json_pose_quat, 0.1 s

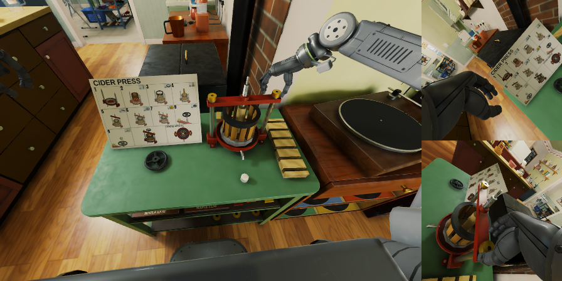R 552 -260 239, 0 0 -100, 50 86 0, 45, tips 14 9 104, 18 67 106, 3 66 105, -11 67 102, -23 68 92. L 480 398 342, 0 0 -100, -98 20 0, 20, tips 12 -23 105, 20 -55 106, 5 -56 105, -8 -33 56, -18 -33 50. Base. Head -6 52. Camera 128 -7 539, 62 -6 -78, -10 -99 0
{"right": {"position": [0.552, -0.260, 0.239], "rotation": [0.002, -0.261, -0.965, 0.001], "gripper": 0.045, "thumb": [0.014, 0.009, 0.104], "index": [0.018, 0.067, 0.106], "middle": [0.003, 0.066, 0.105], "ring": [-0.011, 0.067, 0.102], "little": [-0.023, 0.068, 0.092]}, "left": {"position": [0.480, 0.398, 0.342], "rotation": [0.000, 0.631, -0.776, 0.002], "gripper": 0.020, "thumb": [0.012, -0.023, 0.105], "index": [0.020, -0.055, 0.106], "middle": [0.005, -0.056, 0.105], "ring": [-0.008, -0.033, 0.056], "little": [-0.018, -0.033, 0.050]}, "base": [0.000, 0.000, 0.000], "head": [-0.101, 0.900]}

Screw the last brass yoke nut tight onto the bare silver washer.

{"right": {"position": [0.544, -0.263, 0.239], "rotation": [0.001, -0.260, -0.966, 0.001], "gripper": 0.042, "thumb": [0.012, 0.013, 0.105], "middle": [0.004, 0.066, 0.105], "ring": [-0.011, 0.066, 0.102]}, "left": {"rotation": [0.001, 0.631, -0.776, 0.003], "thumb": [0.013, -0.023, 0.105], "index": [0.020, -0.054, 0.106], "little": [-0.017, -0.033, 0.050]}}
